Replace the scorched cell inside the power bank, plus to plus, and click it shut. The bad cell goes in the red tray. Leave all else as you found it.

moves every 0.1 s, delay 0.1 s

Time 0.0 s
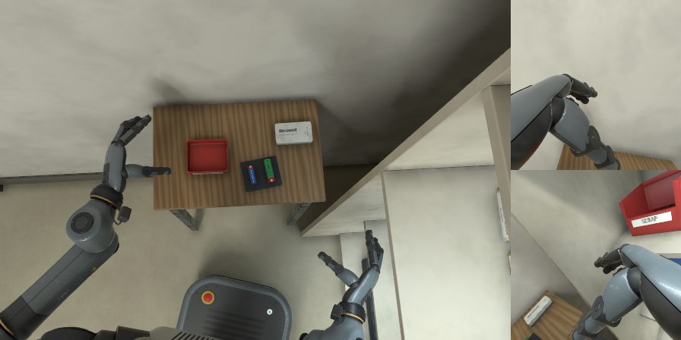C576 R555759271467543584593499537096t517487622i529606624m506607625r482607621e519724140 L447734322570550551540531414096t517513622i529394624m506393625r482393621e371720205

hold
B495500497
B483500490
B468501481
B455501474
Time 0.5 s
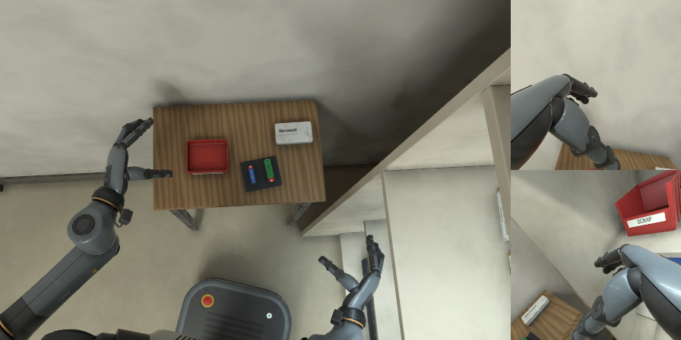C576 R555760266468544584593500536096t517487622i529606624m506607625r482607621e518724136 L448735320571551549538531413096t517513622i529394623m506393625r482393621e370720203

B448501471
B447501470
R500500500 L500500501 B452501471
B463501478
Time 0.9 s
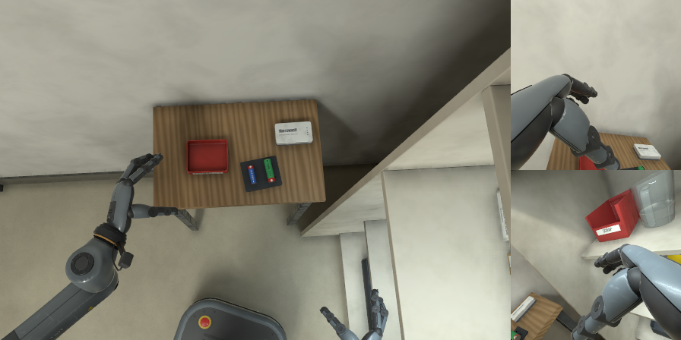C576 R555759235476543587596499527096t517487622i529606624m506607625r482607621e508724113 L454734298575550543530532410096t517513622i529394623m506393625r482393621e366720192

R501501504 L501502504 B478501487
hold
hold
hold
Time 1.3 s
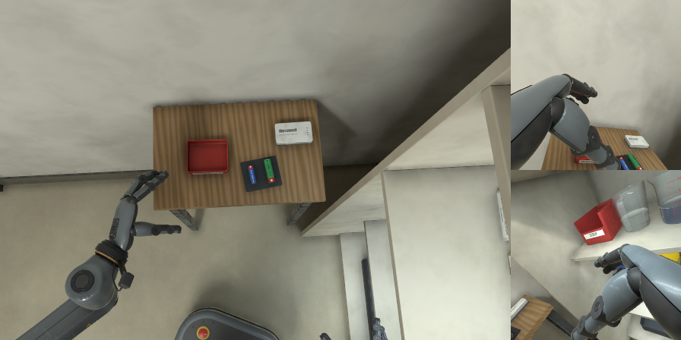C576 R555759225479543588597499524096t517487622i529606624m506607625r482607621e501724101 L456734292576550540527531409096t517513622i529394623m506393625r482393621e364720187

hold
hold
hold
L500500500
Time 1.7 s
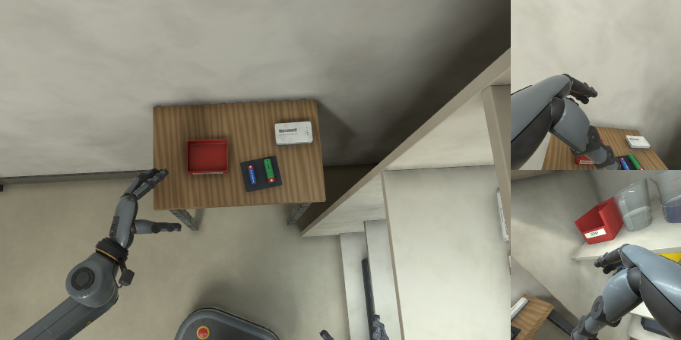C576 R555759226479543588597499524096t517487622i529606624m506607625r482607621e502724101 L455734292576550540527531409096t517513622i529394623m506393625r482393621e364720187

hold
hold
hold
R500501499 L500500499
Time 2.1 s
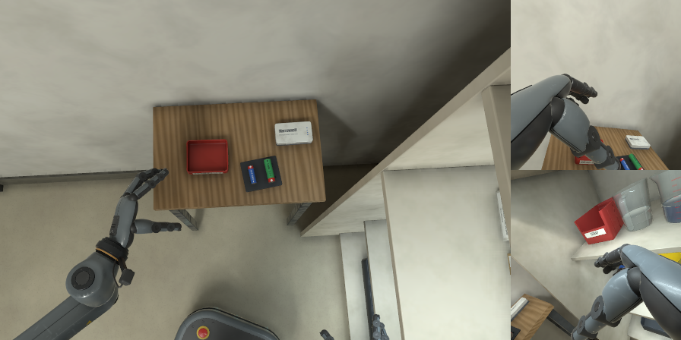C576 R555759226479544587597499524096t517487622i529606624m506607625r482607621e502724101 L456734292576550540527531409096t517513622i529394623m506393625r482393621e364720187

R500505500e500505500 L500505500e500505500
R500511501e500512500 L500512501e500511500
R500517500e500517500 L500517500e500517500
R500522500e499520501 L500522500e501522499
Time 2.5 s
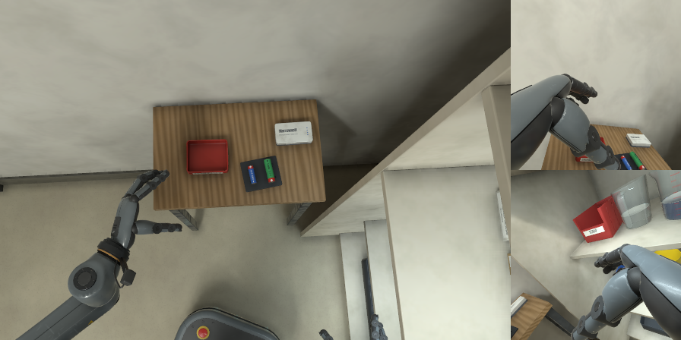C576 R555763226479543588597499524096t517487622i529606624m506607625r482607621e502727101 L455738292576550540527531409096t517513622i529394623m506393625r482393621e364723187

R500525500e497522502 L500525500e503525497
R500522500e498521501 L500522500e502523499
R500522500e499521500 L501522500e500521499
R500521500e500520500 L500521500e500520500
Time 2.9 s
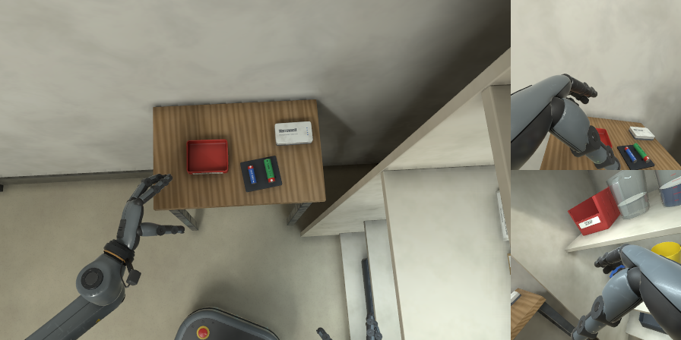C576 R555773226479543588597499524096t517487622i529606624m506607625r482607621e501736102 L455748292576550540527531409096t517513622i529394623m506393625r482393621e365733186

R500519500e501520499 L500518500e499519500
R500520499e500520500 L500520499e500520500
R500521499e500520500 L500521499e500520500
R501520500e500521500 L500520500e500520500
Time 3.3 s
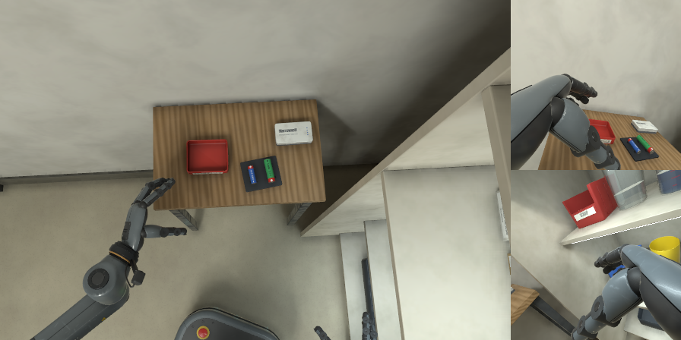C576 R555783226479543588597499524096t517487622i529606624m506607625r482607621e501745102 L456758292576550540527531409096t517513622i529394623m506393625r482393621e365742186

R500520500e501521500 L500519500e500520501
R500521500e500521500 L500521500e500521501
R500521500e500521500 L500521500e500521500
R500519500e501520499 L500519500e499520501
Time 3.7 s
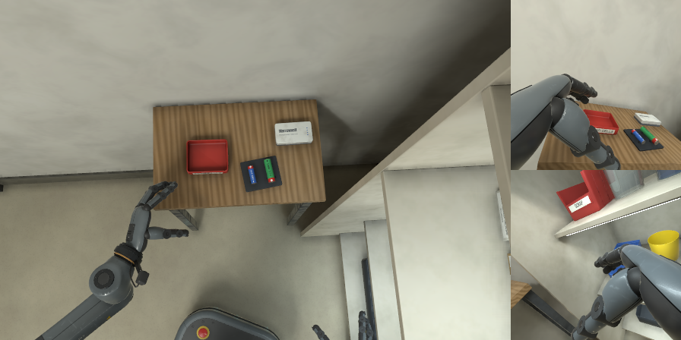C576 R555792226479543587597499524096t517487622i529606623m506607625r482607621e501754102 L455767292576550540527531409096t517513622i529394623m506393625r482393621e365751186

R500515500e504519497 L500515500e497516503
R500509500e504513497 L500509500e497510503
hold
R500500500 L500500500
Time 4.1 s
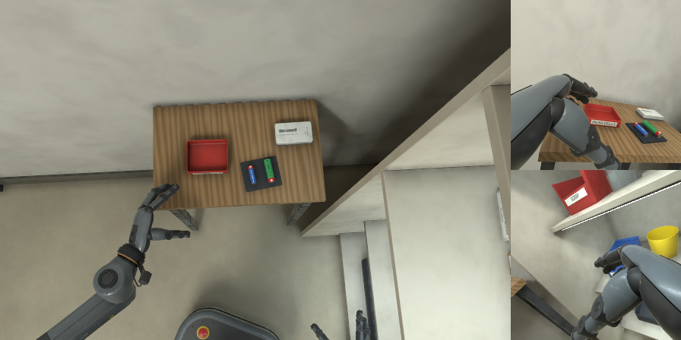C576 R555797226479543587597499524096t517487622i529606624m506607625r482607621e502762101 L456772292576550540527531409096t517513622i529394623m506393625r482393621e364758187

hold
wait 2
R500500501
R499499504501500501500
R498497508502500502500
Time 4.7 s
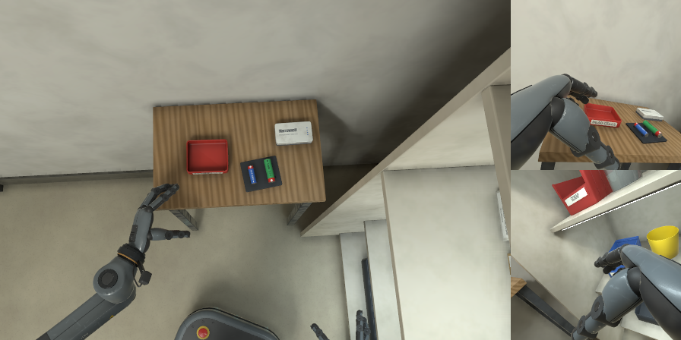C576 R555797226479543588597499524096t517487622i529606623m506607625r482607621e502762101 L455772292576550540527531409096t517513622i529394623m506393625r482393621e364758187

R497495513503499503500
R496493519504499504500
R494492523505499505500
R492490526505498506500
